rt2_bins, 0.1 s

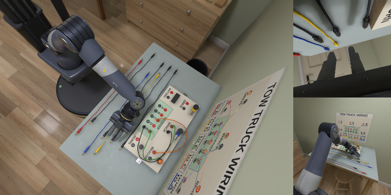R 591 -201 59, -1 -82 -57, 100 -1 0, 28. Base. Camera 708 -175 831, -13 29 -95, 80 59 7

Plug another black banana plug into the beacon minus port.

0 128 128 125 127 129 129 189 128 128 128
